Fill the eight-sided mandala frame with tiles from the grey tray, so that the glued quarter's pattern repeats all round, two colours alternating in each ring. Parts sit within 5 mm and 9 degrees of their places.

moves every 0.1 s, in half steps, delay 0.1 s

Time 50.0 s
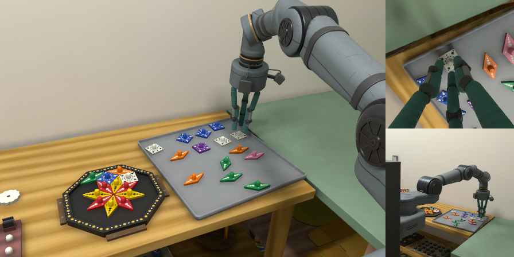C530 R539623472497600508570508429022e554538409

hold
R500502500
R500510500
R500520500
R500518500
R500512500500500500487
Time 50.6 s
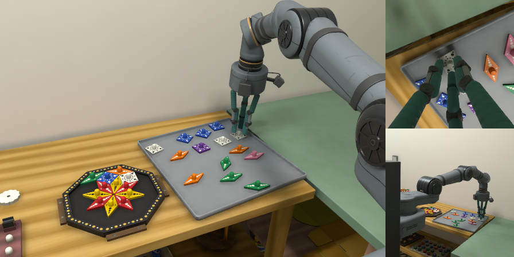C530 R539626472497600508570508429022e554539410

R500506500
R500504500
hold
hold
hold
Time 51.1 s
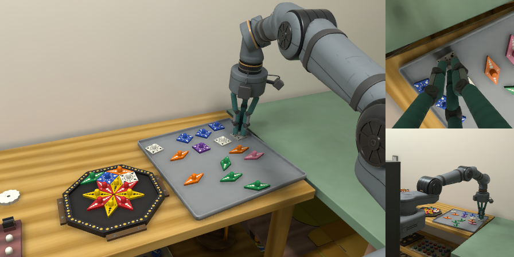C530 R539627472497600508570508429011e554539410

R500494500500500500497
R498486499
R495474497
R487468490
R469468478500502500500
R448472463498504499500
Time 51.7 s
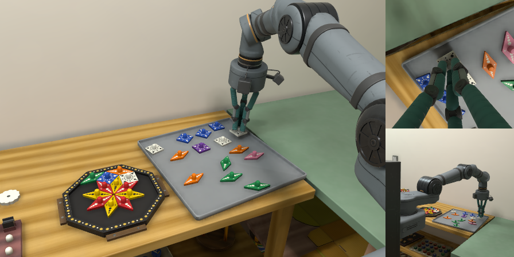C530 R537621470497600509570508429011e552533408

R426480449498504499500
R412490441500504500500
R410498437500506500500
R408500436
R408500436498504499500
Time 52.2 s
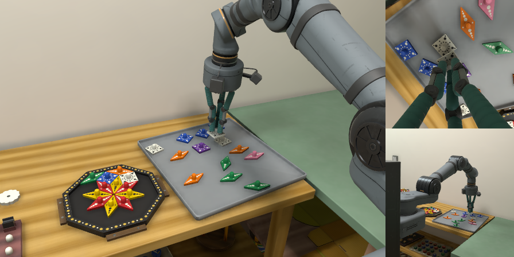C530 R516618456498600509567508426011e538522398

R408500436498506499500
R408500436500506500500
R408498436499504502500
R408500436499504502500
R410500437500506500500
